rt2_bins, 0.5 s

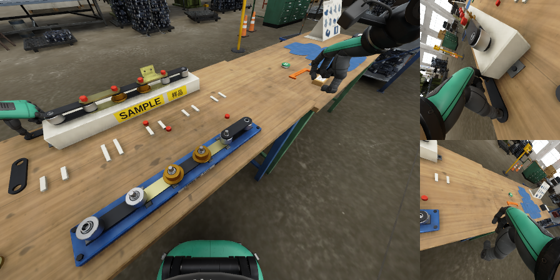R 542 -309 177, 1 0 -100, 100 0 1, 29, tips 16 16 107, 16 78 108, 6 43 74, -10 40 66, -21 39 59. L 529 617 15, 22 18 -96, -62 78 0, 59, tips 16 4 125, 15 -97 125, 6 -43 74, -10 -40 66, -21 -39 59. Base. Head 0 40. Camera 163 0 389, 64 0 -77, 0 -100 0

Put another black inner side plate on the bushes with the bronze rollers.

0 128 128 128 128 128 128 176 128 128 128 128 128 128 128 128 128 128 128 128 128 128 128 116 141 128 129 128 129 97 127 128 128 128 128 128 128 128 128 128 128 128 128 128 128 128 128 128 128 128
